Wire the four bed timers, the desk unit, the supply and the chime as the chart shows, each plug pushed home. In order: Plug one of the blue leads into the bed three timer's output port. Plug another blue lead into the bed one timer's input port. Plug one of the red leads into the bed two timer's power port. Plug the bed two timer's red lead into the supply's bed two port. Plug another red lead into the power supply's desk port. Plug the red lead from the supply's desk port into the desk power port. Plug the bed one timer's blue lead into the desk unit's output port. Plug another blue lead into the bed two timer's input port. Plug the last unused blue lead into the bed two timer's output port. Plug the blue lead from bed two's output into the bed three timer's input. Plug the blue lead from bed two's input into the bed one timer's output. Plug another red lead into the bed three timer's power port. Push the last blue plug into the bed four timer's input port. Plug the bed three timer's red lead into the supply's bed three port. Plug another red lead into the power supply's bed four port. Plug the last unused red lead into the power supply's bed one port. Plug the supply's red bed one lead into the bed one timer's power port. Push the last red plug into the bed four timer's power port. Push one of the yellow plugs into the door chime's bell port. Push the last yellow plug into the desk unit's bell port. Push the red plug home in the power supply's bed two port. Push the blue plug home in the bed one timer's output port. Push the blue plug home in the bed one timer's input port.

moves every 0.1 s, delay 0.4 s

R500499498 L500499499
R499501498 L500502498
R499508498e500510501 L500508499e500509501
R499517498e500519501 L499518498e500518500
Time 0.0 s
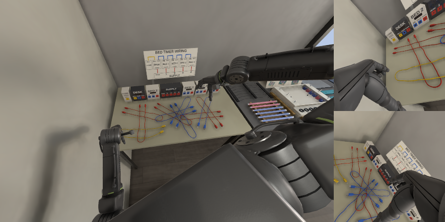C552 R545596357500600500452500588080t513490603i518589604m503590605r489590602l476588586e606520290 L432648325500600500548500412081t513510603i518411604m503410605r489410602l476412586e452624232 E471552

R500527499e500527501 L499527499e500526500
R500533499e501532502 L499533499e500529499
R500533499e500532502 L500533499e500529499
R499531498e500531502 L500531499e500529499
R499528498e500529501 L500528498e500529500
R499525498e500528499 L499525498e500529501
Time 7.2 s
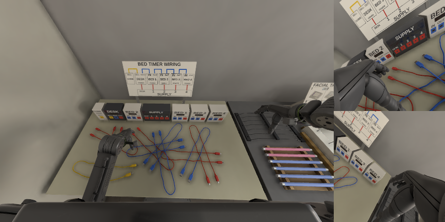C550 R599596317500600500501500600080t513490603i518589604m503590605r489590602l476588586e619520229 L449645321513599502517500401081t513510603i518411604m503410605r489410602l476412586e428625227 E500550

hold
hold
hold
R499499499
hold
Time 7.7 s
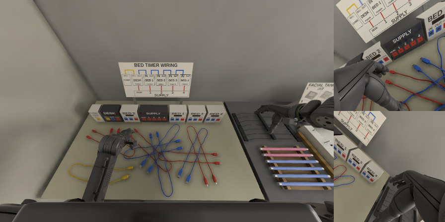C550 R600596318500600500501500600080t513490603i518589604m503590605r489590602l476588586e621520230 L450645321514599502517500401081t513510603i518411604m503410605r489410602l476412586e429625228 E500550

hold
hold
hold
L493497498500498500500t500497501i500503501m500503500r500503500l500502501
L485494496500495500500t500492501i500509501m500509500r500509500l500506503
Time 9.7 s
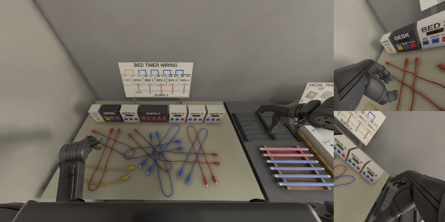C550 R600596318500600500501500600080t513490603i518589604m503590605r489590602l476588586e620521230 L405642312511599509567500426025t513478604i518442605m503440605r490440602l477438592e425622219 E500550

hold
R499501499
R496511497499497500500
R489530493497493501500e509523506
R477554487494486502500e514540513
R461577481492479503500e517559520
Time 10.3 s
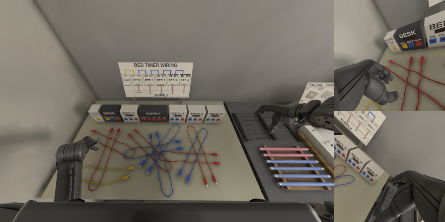C550 R600596318500600500501500600080t513490603i518589604m503590605r489590602l476588586e620521230 L403642311510599509570500428026t512480604i518441605m503441605r490440602l477438592e425622219 E500550

R442594473491471504500e515573528
R420602464492465505500e510585533
R401600455494459506500e501594535
R388589447497456507500e491595535
R383572443500455508500e483588535
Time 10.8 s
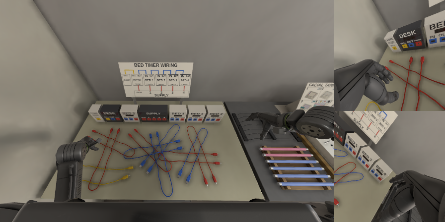C550 R594610315498600495489505599080t513490603i518589604m503590605r489590602l476588586e624531233 L403642311510599509570500428026t512480604i518441605m503441605r490440602l477438592e425622219 E500550

R389553442502457509500e477576533
R405535448504463508500e476561528
R429521458504472507500e479544520
R456510473503483505500
R478504485502491503500
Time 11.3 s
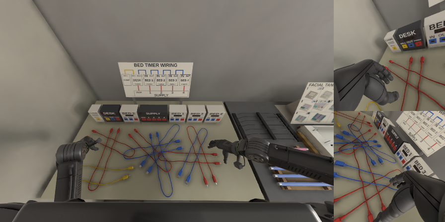C550 R558648299496599485440509579080t513490603i518589604m503590605r489590602l476588586e624565246 L403642311509599509570500428026t512480604i518441605m503441605r490440602l477439592e425622219 E500550

hold
hold
hold
hold
hold
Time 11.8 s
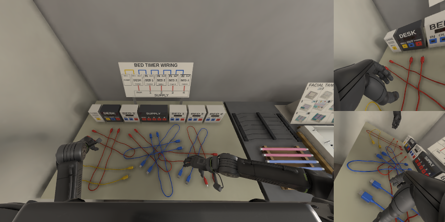C550 R531657284493599488415501553080t513490603i518589604m503590605r489590602l476588586e617583254 L403642311510599509570500428026t512480604i518441605m503441605r490440602l477439592e425622219 E500550

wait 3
Rt500505501i500495501m500495500r500495500l500497502
Rt500510501i500490501m500489500r500489500l500492504
Rt500511501i500488501m500488500r500488500l500491504
Rt500512500i500488500m500488500r500488500l501491504
Rt500512500i500489500m500488500r500488500l501492502
Rt500512500i500489500m500488500r500488500l500489502
Rt500513500i500489500m500488500r500488500l500486501
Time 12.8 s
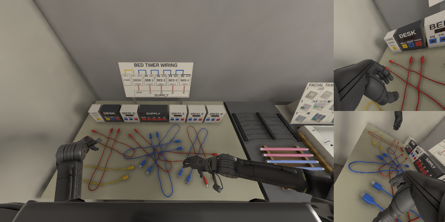C550 R530657284493599488414500552077t513494604i518584605m503585605r490585602l476585587e617583254 L403642311510599509570500428026t512480604i518441605m503441605r490440602l477439592e425622219 E500550

Rt500503500i500497500m500497500r500495500l500493500
Rt501515498i500493499m500497499r500495500l500495500
Rt500501500i500496500m500496500r500497500l500499500
Rt500503500i500495500r500496500l500497500
Rt499499500m500496500
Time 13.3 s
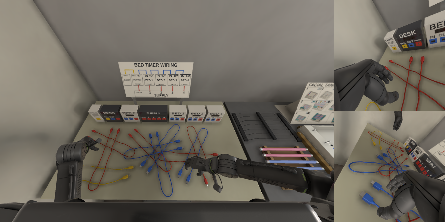C550 R530657284493599488414500552041t513512605i518566606m503566605r490566602l477568592e617583254 L403642311510599509570500428026t512480604i518441605m503441605r490440602l477439592e425622219 E500550

Rt501514497i500493498m500498499
Rt500501500i500499500m500499500
Rt500505499i500497499m500498500
Rt499494502i500503501m500500501
Rt500496501
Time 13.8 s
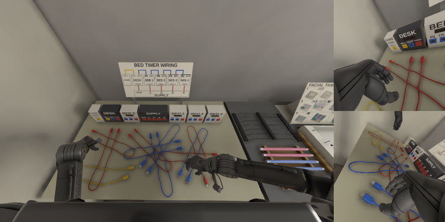C550 R530657284493599488414500552028t513518604i518559605m503560605r490560602l477562592e617583254 L403642311510599509570500428026t512480604i518441605m503441605r490440602l477439592e425622219 E500550

hold
Rt500498500
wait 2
R498501495
R496504492
R494510488
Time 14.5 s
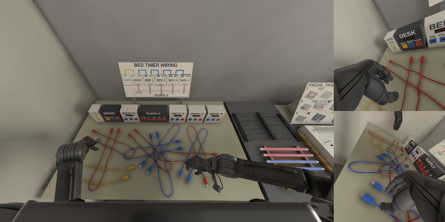C550 R530657284493599488414500552026t513520605i518559605m503559606r490560602l477562592e617583254 L403642311510599509570500428026t512480604i518441605m503441605r490440602l477439592e425622219 E500550

R493515487
R493520487
R493522487
R494522490
R496521493
R497518496
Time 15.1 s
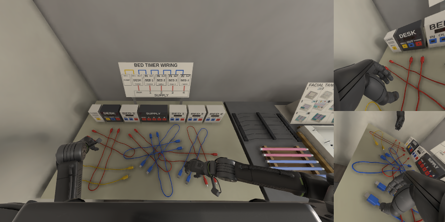C550 R529661280493599488414500552026t513519604i518559605m503559606r490560602l477562592e616585253 L403642311510599509570500428026t512480604i518441605m503441605r490440602l477439592e425622219 E500550

R499514498
R499508498
hold
R500501499
hold
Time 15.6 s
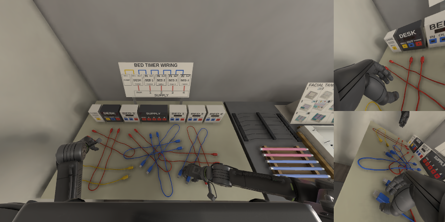C550 R527669278493599488414500552026t513519604i518559605m503559606r490560602l477562592e613591251 L403642311510599509570500428026t512480604i518441605m503441605r490440602l477439592e425622219 E500550

hold
R500500499
R500501499
R500502499
hold
R500502499
R500502499
R500502500
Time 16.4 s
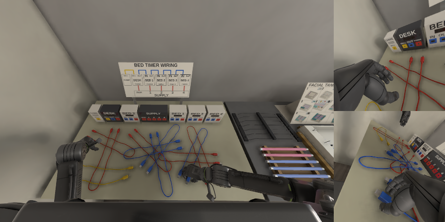C550 R527671277493599488414500552026t513519604i518559605m503559606r490560602l477562592e613592251 L403642311510599509570500428026t512480604i518441605m503441605r490440602l477439592e425622219 E500550

R500502500
R500502500
R500502499
R500500499
hold
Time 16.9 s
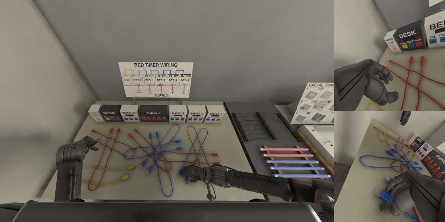C550 R527672277493599488414500552026t513519604i518559605m503559606r490560602l477562592e612593251 L403642311510599509570500428026t512480604i518441605m503441605r490440602l477439592e425622219 E500550

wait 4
Rt500504500i500496500m500497500r500496500l500497500
Rt500505500i500495500m500495500r500495500l500495500
Rt500505500i500495500r500495500
Rt500504500i500495500m500495500r500495500l500495500
Rt500504500i500495500m500495500r500495500l500495500
Rt500504500i500494500m500495500r500495500l500495500
Rt500499500i500499500m500495500r500494500l500494500
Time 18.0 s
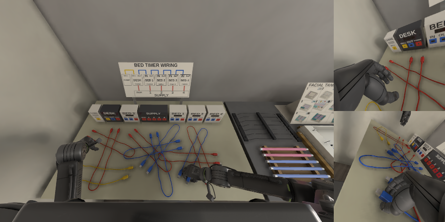C550 R527672277493599488414500552024t513521605i518557605m504558605r490558602l477560592e612593251 L403642311510599509570500428026t512480604i518441605m503441605r490440602l477439592e425622219 E500550

Rt500507498i500496498m500499499r500495500l500494500
Rt502519493i499491496m500497498
Rt503529487i499486494m500495497
Rt503529487i499485494m500493497
Rt503527488i500484494r501495498
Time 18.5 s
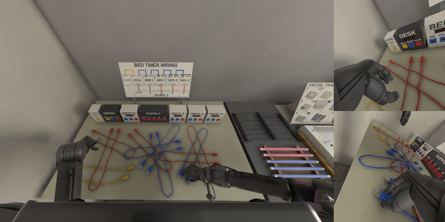C550 R527672277493599488414500552013t513525605i518551606m503551606r490549602l477552592e612593251 L403642311510599509570500428026t512480604i518441605m503441605r490440602l477439592e425622219 E500550

Ri500483493
Rt503527487i499482493m501492497l500499500
Rt503528487r500496498
hold
R500498499
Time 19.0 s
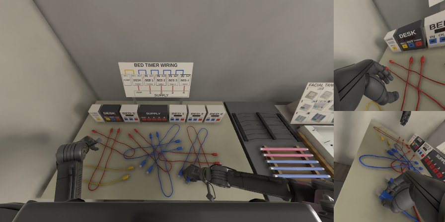C550 R527672277493599488414500552010t513528604i517551605m503551605r490547603l477547592e612593251 L403642311510599509570500428026t512480604i518441605m503441605r490440602l477439592e425622219 E500550

R500492500
R500483501499502499500
R501471505498505498500
R502464511496511495500
R505465521493521491500
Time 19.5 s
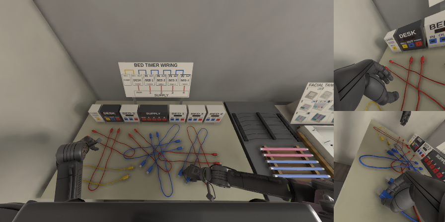C550 R527672277493599488414500552010t514529604i516552606m504551605r490545602l476546592e612593251 L403642311510599509570500428026t512480604i518441605m503441605r490440602l477439592e425622219 E500550

R509472533489531487500
R512483543485540486500
R514491549483546486500
R515497551482549489500
R516499552483550491500
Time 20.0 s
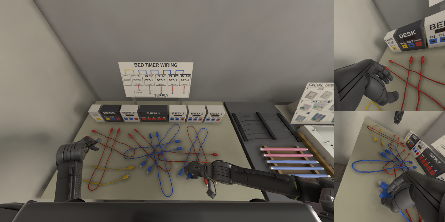C550 R527662280496599485420506560009t515529604i515552606m504551605r490544601l477546592e614590252 L403642311510599509570500428026t512480604i518441605m503441605r490440602l477439592e425622219 E500550

R517500551485550495500e482512522
R518500551488550497500e486504524
R518500550493550499500e491496526
R518499549497550499500e494489528
R518499548502550499500e495486529
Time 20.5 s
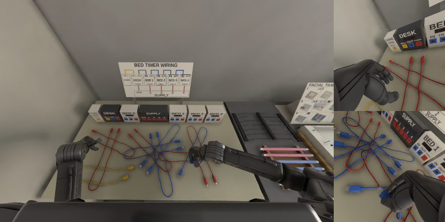C550 R533658298497593464469533589009t515529604i515552606m504551605r490544601l477546592e608595259 L403642311510599509570500428026t512480604i518441605m503441605r490440602l477439592e425622219 E500550

R517499548506550497500e493485530
R516499547510550494500e488486534
R515499547512550490500e481481543
R512499546513549486500e472463562
R511500545512548483500e457446577
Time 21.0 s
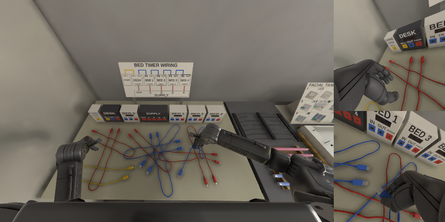C550 R539658318473589464531543585009t515529604i515552606m504551605r490544601l477546592e605594269 L403642311510599509570500428026t512480604i518441605m503441605r490440602l477439592e425622219 E500550

R513504544511547479500e439441580
R516507543510544477500e427451568
R515508537508536480500e430471548
R511509527505526484500e442487529
R506507515503515491500
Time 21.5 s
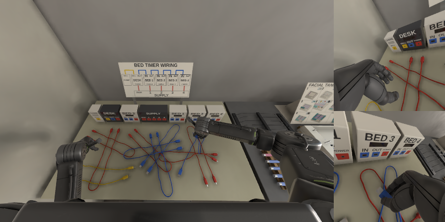C550 R544659337471596497582527550009t515529604i515552606m504551605r490544601l477546592e596584288 L403642311509599509570500428026t512480604i518441605m503441605r490440602l477439592e425622219 E500550

hold
hold
hold
R500500499
hold
